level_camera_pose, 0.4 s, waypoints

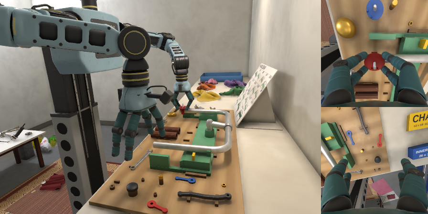R -58 199 438, -1 100 0, -54 0 -84, 112, tips 19 -66 131, 19 66 131, -19 66 131, -19 -66 131. L 99 275 986, 1 100 0, 95 -1 -31, 29, tips 19 23 131, 19 -23 131, -19 -23 131, -19 23 131. Base. Camera 364, -2 26 96, 100 6 0
R485550359499600500446500416112t500500500i500500500m500500500r500500500 L525569497501600500595499469029t500500500i500500500m500500500r500500500 B500500500

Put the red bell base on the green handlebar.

L547569490503600499595497469015t500495499i500510497m500509498r500490497
